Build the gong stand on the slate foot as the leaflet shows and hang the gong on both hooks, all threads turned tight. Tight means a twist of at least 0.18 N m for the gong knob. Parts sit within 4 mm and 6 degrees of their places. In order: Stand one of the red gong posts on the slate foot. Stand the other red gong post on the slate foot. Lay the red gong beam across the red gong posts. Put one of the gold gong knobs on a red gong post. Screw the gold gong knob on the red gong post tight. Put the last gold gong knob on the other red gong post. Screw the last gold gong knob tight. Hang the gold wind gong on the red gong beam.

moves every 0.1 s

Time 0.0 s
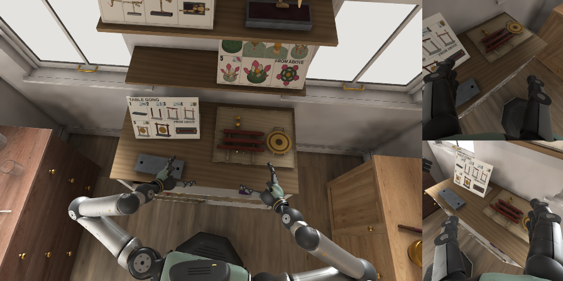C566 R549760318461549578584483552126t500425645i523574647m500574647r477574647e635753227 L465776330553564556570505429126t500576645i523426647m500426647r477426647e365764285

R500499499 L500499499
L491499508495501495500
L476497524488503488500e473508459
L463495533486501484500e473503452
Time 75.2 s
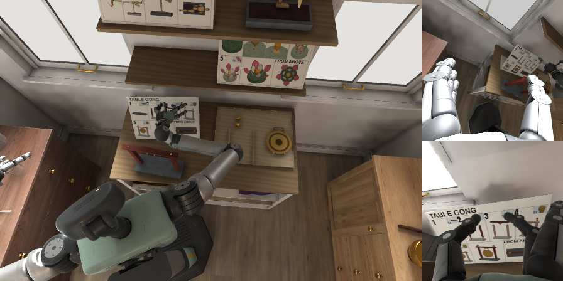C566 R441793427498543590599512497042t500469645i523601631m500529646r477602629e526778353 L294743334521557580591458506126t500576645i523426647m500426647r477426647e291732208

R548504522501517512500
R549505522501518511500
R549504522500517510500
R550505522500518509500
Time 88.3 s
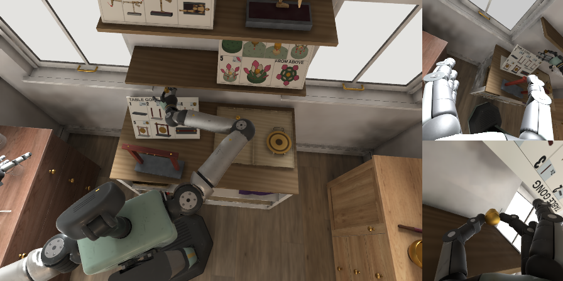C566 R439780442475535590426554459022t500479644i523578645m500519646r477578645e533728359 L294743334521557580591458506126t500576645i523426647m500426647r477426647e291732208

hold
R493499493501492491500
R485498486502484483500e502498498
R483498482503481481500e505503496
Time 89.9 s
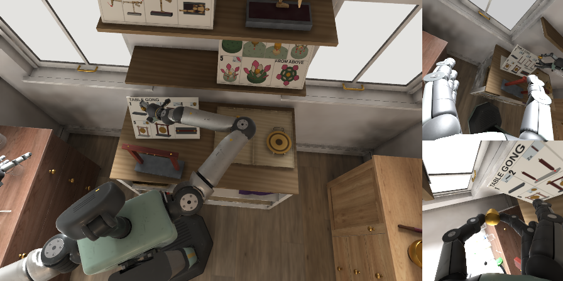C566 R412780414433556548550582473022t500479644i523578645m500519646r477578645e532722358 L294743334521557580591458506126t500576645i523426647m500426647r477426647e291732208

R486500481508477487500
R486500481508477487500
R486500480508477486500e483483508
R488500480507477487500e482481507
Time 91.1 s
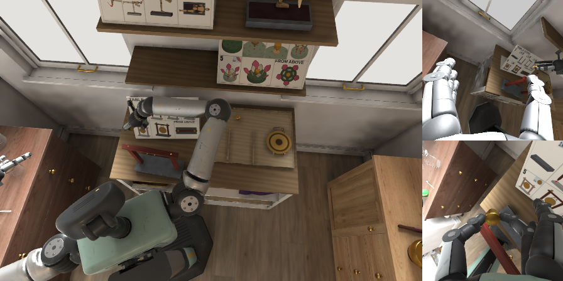C566 R397783389449586501564537567022t500479644i523578645m500519646r477578645e506701365 L294743334521557580591458506126t500576645i523426647m500426647r477426647e291732208

R492500481507476487500
R493500481506476486500
R494501482506477487500
R494500482506477487500
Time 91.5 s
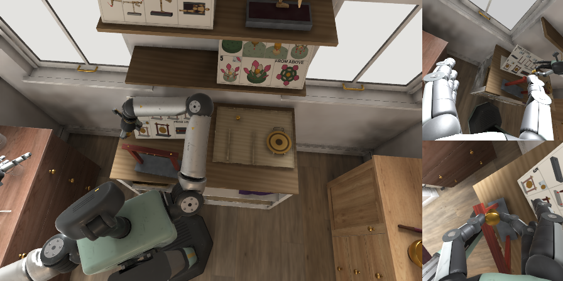C566 R394783381468595495541518589022t500479644i523578645m500519646r477578645e490691364 L294743334521557580591458506126t500576645i523426647m500426647r477426647e291732207

R494500482506477487500
R494501481507476487500
R494501481507477487500
R494500481506477486500
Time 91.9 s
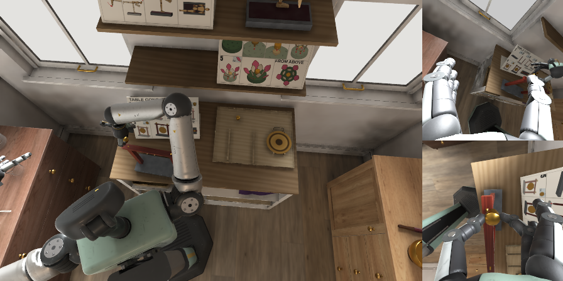C566 R391784373490599497509504600022t500479644i523578645m500519646r477578645e471683359 L294743334521557580591458506126t500576645i523426647m500426647r477426647e291732207

R494500482506478487500
R497500489504487492500
R500500496501496498500t500515494m500479492
R503499500
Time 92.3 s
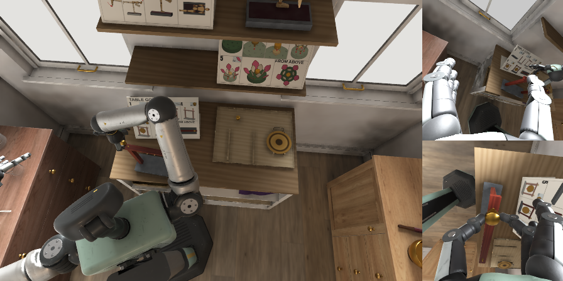C566 R390784369500600500492500600022t500479644i523578645m500519646r477578645e459679354 L293743333521557580591458506126t500576645i523426647m500426647r477426647e291732208

hold
hold
hold
hold
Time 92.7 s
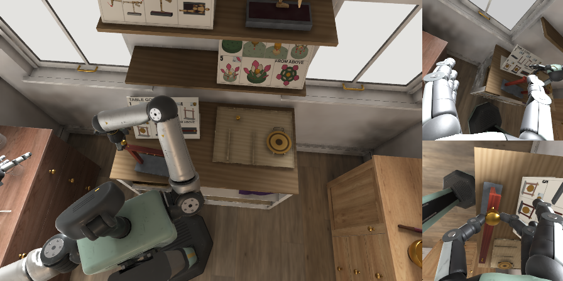C566 R390784369500600500493500600022t500479644i523578645m500519646r477578645e460679354 L294743334521557580591458506126t500576645i523426647m500426647r477426647e291732208

hold
hold
hold
hold
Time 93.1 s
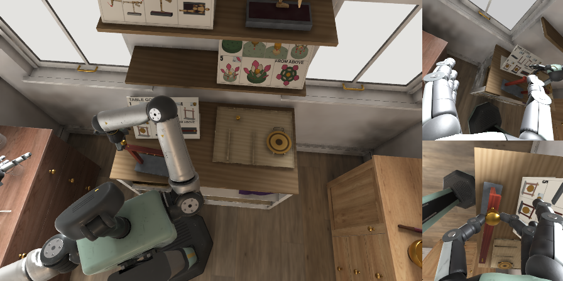C566 R390784369500600500493500600022t500479644i523578645m500519646r477578645e460679354 L294743334521557580591458506126t500576645i523426647m500426647r477426647e291732208

hold
hold
R502504499501500500500
R504508500
R505510500501500499500e494502500
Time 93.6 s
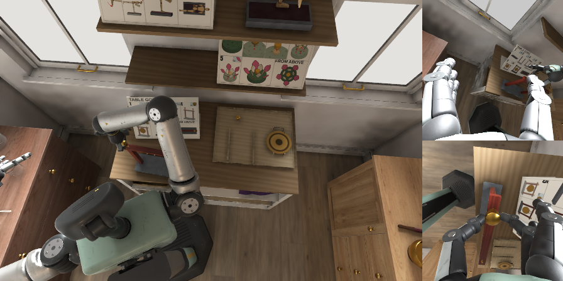C566 R390786369500600501493499600022t500479644i523578645m500519646r477578645e460680354 L294743333521557580591458506126t500576645i523426647m500426647r477426647e291732207

R505510500
R504506499
hold
hold
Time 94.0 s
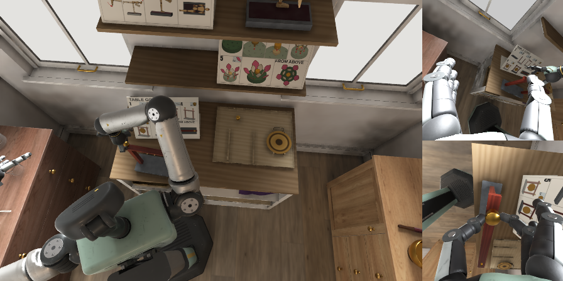C566 R392789370501600501493499600022t500479644i523578645m500519646r477578645e459680355 L294743334521557580591458506126t500576645i523426647m500426647r477426647e291732208

hold
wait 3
R501500499501500500500
R501500499501500499500
R502501499
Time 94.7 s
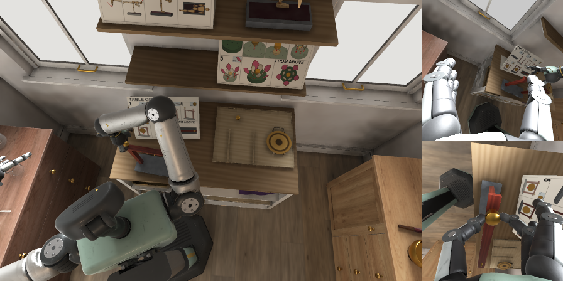C566 R391789369502600502493498600022t500479644i523578645m500519646r477578645e458680354 L294743334521557580591458506126t500576645i523426647m500426647r477426647e291732208

R502501499
R502502499
R501502499
R501502500
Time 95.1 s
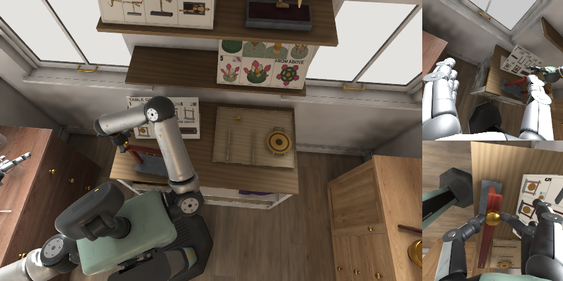C566 R392791369502600502493498600022t500479644i523578645m500519646r477578645e457681355 L294743334521557580591458506126t500576645i523426647m500426647r477426647e291732208

R501502500
R502502499
R502501499m500477491
hold
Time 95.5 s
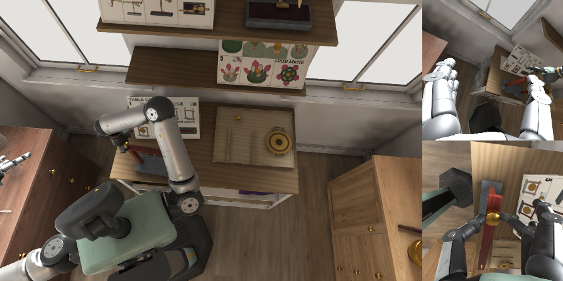C566 R391792369502600502493498600022t500479644i523578645m500519646r477578645e457681355 L294743333521557580591458506126t500576645i523426647m500426647r477426647e291732208

hold
hold
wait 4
R502500499500523500500t500522490i500502499m500467483r500501500
R502500499500545501500t500527487i500501500m500460477
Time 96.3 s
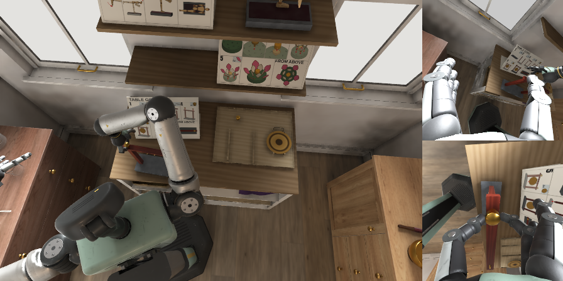C566 R391792369502600502516498599022t500479644i523578645m500519646r477579645e457682356 L294743333521557580591458506126t500576645i523426647m500426647r477426647e291732208

R502501500500553501500t500528487m500459476
R502500500500554500500i500499500r500499500
R502500499499554500500
R501500499499555500500e502512509
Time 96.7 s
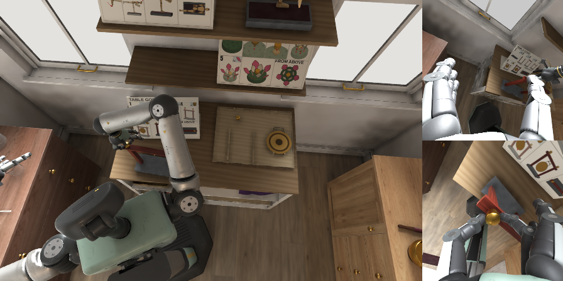C566 R392792369503600500583498556021t500480644i523577645m500519646r477578645e459688361 L294743334521557580591458506126t500576645i523426647m500426647r477426647e291732208

R502500499500555500500
R502500499500554500500
R502500499500553501500
R502500499500554501500
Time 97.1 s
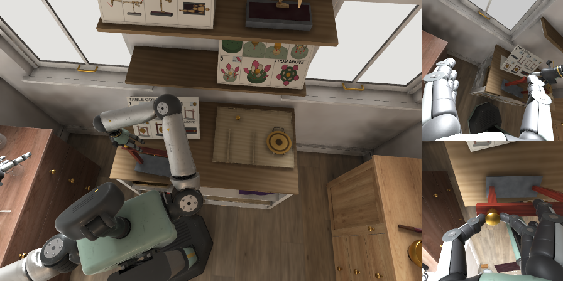C566 R392792369502600499598498478021t500480644i523578645m500519646r477578645e461693365 L294743334521557580591458506126t500576645i523426647m500426647r477426647e291732208

R501500499499555500500e502512508
R501500500499554500500
R501500499500554500500e502508505
R501500499500555500500e502501501
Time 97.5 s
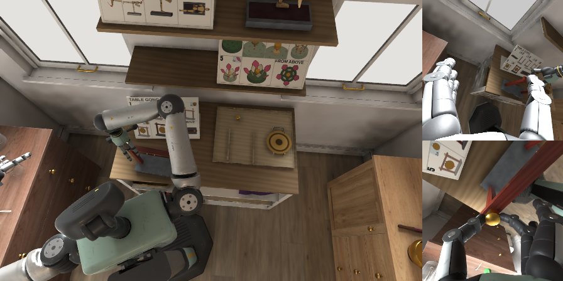C566 R392792369500600498551498414021t500480644i523578645m500519646r477578645e463698368 L294743334521557580591458506126t500576645i523426647m500426647r477426647e291732207

R501500499500553501500
R501500499500554501500e502505503
R501500500500554500500e500499499
R501500500500555500500
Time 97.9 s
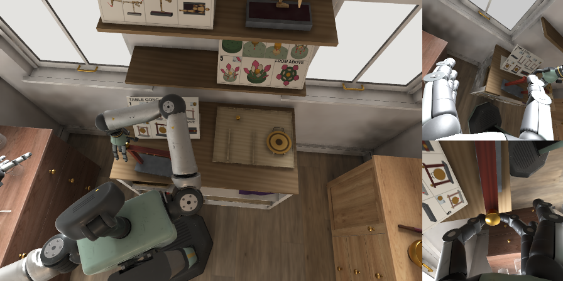C566 R391792369498600499472499404021t500480644i523578645m500519646r477578645e464698368 L294743334521557580591458506126t500576645i523426647m500426647r477426647e291732208

R501500499499554500500e500501500
R501500499499554501500e499498499
R502500500500554500500
R502500500500554500500e497499499
